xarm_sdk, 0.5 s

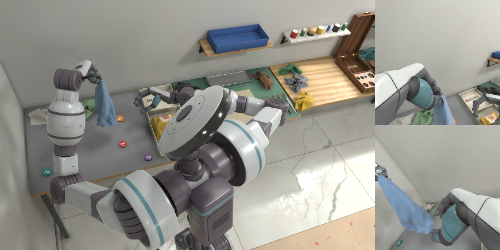R 647 -185 236, 7 88 -46, 100 -7 1, 41, tips 21 27 153, 29 88 154, 6 88 154. L 727 -11 451, 0 -46 -89, -92 35 -18, 0, tips 20 -50 153, 30 -62 155, 6 -58 153. Base. Camera -303 412 1531, 43 -44 -78, -61 -79 10
right.set_servo_cartesian([647.4, -184.9, 236.2, 178.3, -62.4, 87.6])
right.set_gripper_position(291)
right.move_thumb(21.4, 27.2, 153.0)
right.move_index(29.5, 88.3, 154.5)
right.move_middle(6.0, 88.5, 154.4)
left.set_servo_cartesian([727.1, -10.5, 451.0, -168.4, -25.0, -115.5])
left.set_gripper_position(0)
left.move_thumb(19.5, -50.5, 153.0)
left.move_index(30.4, -62.4, 154.9)
left.move_middle(6.3, -57.9, 153.0)
base.move(0.0, 0.0, 0.0)

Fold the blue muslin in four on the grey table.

right.set_gripper_position(292)
right.move_thumb(21.4, 26.5, 153.3)
right.move_index(29.5, 88.2, 154.4)
right.move_middle(6.0, 88.7, 154.4)
left.set_servo_cartesian([727.1, -10.4, 451.0, -168.4, -24.9, -115.5])
left.move_thumb(25.6, -82.2, 138.3)
left.move_index(28.2, -39.2, 144.4)
left.move_middle(6.9, -50.2, 148.4)
